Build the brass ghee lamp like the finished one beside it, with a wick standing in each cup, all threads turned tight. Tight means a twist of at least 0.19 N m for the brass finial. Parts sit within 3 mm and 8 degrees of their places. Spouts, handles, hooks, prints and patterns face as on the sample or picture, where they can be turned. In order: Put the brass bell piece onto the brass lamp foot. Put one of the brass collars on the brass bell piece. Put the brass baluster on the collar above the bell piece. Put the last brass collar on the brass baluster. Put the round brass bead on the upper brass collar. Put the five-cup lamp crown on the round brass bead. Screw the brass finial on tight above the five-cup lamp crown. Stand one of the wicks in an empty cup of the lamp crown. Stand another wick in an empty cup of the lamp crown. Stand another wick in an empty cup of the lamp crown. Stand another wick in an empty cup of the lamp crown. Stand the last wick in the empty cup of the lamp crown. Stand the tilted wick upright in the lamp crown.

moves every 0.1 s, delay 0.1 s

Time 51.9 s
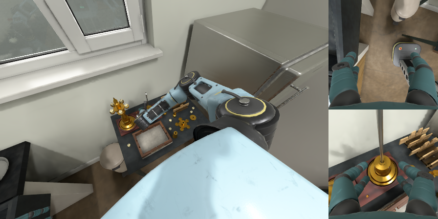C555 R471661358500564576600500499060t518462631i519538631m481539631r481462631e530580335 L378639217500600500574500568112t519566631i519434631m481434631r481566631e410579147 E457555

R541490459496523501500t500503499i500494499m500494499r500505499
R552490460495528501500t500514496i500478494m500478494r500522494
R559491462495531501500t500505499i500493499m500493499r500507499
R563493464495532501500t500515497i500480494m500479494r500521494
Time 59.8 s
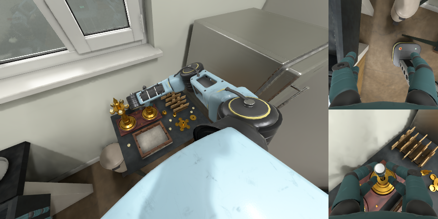C555 R471649372517574565597500475020t518480630i519516630m481519630r481480630e529572338 L378639216500600500574500568112t519566631i519434631m481434631r481566631e410579147 E457555

Rm500504500
R501500500r500499500
hold
hold
hold
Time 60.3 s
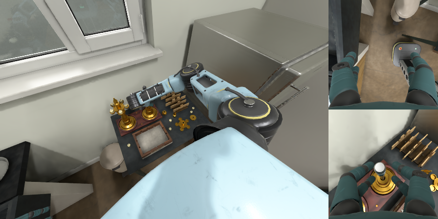C555 R470649372517574565597500475037t518473631i519527631m481527631r481473631e529572338 L378639216500600500574500568112t519566631i519434631m481434631r481566631e410579147 E457555

hold
R500498494
R499496488
R496494478
R494492472
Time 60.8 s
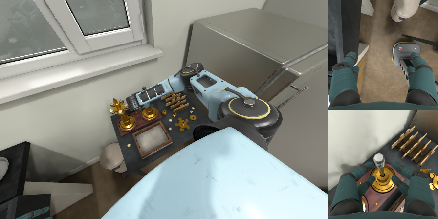C555 R470648370517574565597500475037t518473631i519527631m481527631r481473631e529572338 L378639216500600500574500568112t519566631i519434631m481434631r481566631e410579147 E457555

R496492471
R500493473t500494500i500506500m500506500r500494500
R512495474t500488500i500512500m500511500r500488500
R525497473
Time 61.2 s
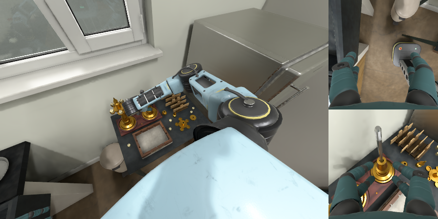C555 R469645360516574565597500475043t518470631i519529631m481529631r481471631e528572338 L378639217500600500574500568112t519566631i519434631m481434631r481566631e410579147 E457555

R541498471t500494500m500507500
R553500470e535495504
R561502473
R565505478
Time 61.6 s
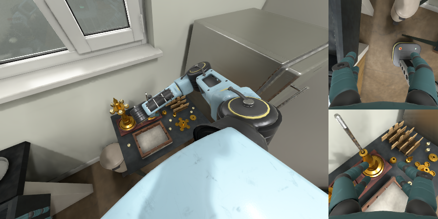C555 R483645350516574565597501476060t518462631i519538631m481538631r481462631e537572339 L378639216500600500574500568112t519566631i519434631m481434631r481566631e410579147 E457555

R567508484
R568511489
R568513495
R568516500
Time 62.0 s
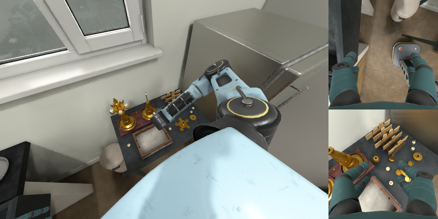C555 R506648344516574565597501476060t518462631i519538631m481538631r481462631e554569338 L377639217500600500574500568112t519566631i519434631m481434631r481566631e410579147 E457555

R567518507
R565521512
R562523517
R559526521
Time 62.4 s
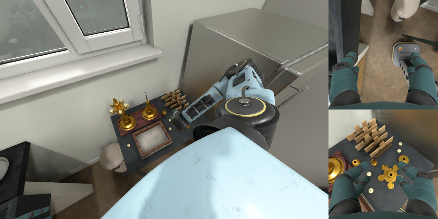C555 R528655347516574565597500475060t518462631i519538631m481538631r481462631e572565332 L377639217500600500574500568112t519566631i519434631m481434631r481566631e410579148 E457555

R556528525500499500500
R552529529
R545528529
R537526526
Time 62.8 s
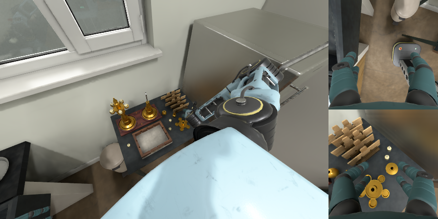C555 R548665357516574565597500476060t518462631i519538631m481538631r481462631e581561327 L377639217500600500574500568112t519566631i519434631m481434631r481566631e410579148 E457555

R526520519
R516513513
R508506506
hold
